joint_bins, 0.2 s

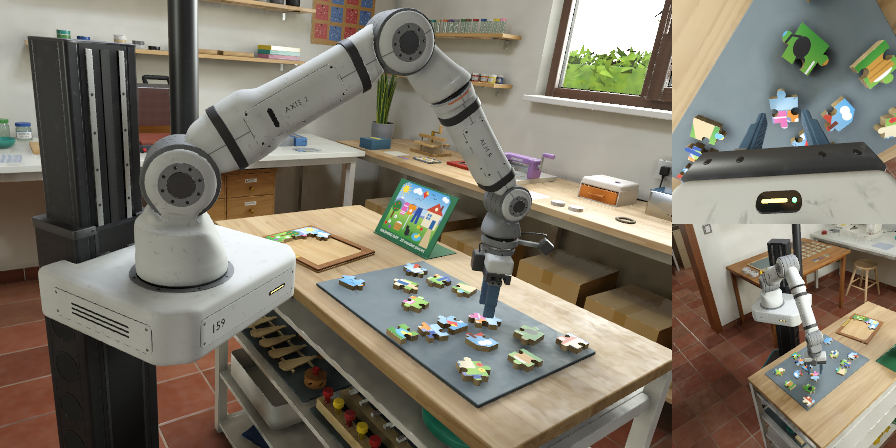R joints -44 51 90 0 39 25, 488 415 51, 0 0 -100, 33 -94 0, 50. Torso joints 525. Base. Camera 617 -569 507, -42 85 -31, 88 47 8

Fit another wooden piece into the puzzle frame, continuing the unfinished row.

128 128 128 128 128 127 115 128 128 128 128
